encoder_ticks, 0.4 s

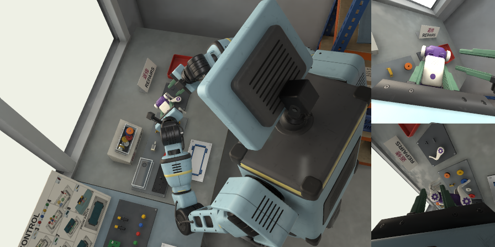R joints 80 29 -69 103 -132 77 159, 551 -64 196, 49 25 -83, -87 8 -49, 34. L joints 42 16 -37 106 -149 59 36, 539 12 158, 61 -59 -53, -36 -80 48, 41. Torso joints 489. Base. Camera -19 451 1397, 33 -30 -89, -81 -57 -10
2955,2374,1261,3222,552,2923,3860,34,2525,2229,1626,3256,348,2716,2452,41,489,0,0,2048

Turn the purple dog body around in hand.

2956,2370,1261,3216,552,2922,3859,34,2525,2229,1626,3255,348,2715,2452,32,489,0,0,2048
